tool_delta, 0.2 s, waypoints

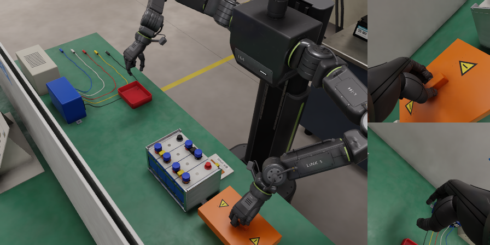R -185 787 1072, 0 100 0, -80 0 -61, 21, tips 13 16 105, 13 62 105, 5 36 62, -8 34 56, -18 33 50. L 171 945 529, 0 100 0, 79 0 61, 9, tips 13 -30 104, 20 -52 105, 6 -52 105, -8 -35 47, -18 -35 42. Base. Camera 1055, 0 71 71, 100 0 0

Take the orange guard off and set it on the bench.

R500500500t500500500i501500500m500500499r500500500l500500500 L501501544500500500491t508456465i495525487m497526484r500501501l500500500 B500500500
